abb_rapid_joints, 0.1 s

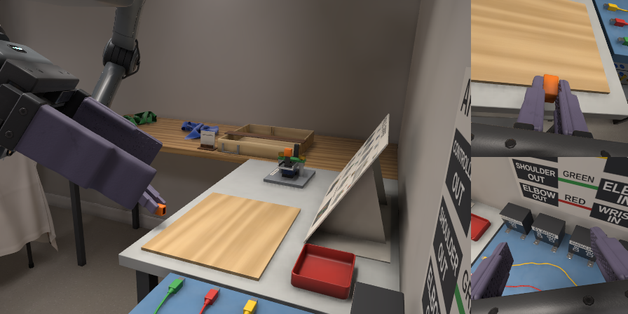R joints -21 117 -54 127 45 -5 -106, 374 -435 1178, 79 27 -55, 38 -92 9, 94. L joints -31 30 -69 87 56 8 -154, 122 119 876, 82 -24 -51, -26 -96 4, 17. Torso joints 735. Base. Camera 506 -677 1263, -22 94 -28, 97 23 3
T_ROB_R: MoveAbsJ [-20.7,116.7,-54.5,127.1,45.4,-5.4,-106.2], vmax, fine, tool0;
T_ROB_R: g_MoveTo 94.0;
T_ROB_L: MoveAbsJ [-31.0,29.9,-69.0,87.5,56.5,7.7,-154.3], vmax, fine, tool0;
T_ROB_L: g_MoveTo 17.1;
Set_torso [735.2];
Set_base [0.0,0.0,0.0];

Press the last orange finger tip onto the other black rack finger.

T_ROB_R: MoveAbsJ [-20.7,116.7,-54.4,127.2,45.4,-5.5,-106.1], vmax, fine, tool0;
T_ROB_L: MoveAbsJ [-32.3,36.3,-67.3,96.7,55.3,3.9,-147.9], vmax, fine, tool0;
T_ROB_L: g_MoveTo 0.1;
Set_base [0.0,0.1,0.0];
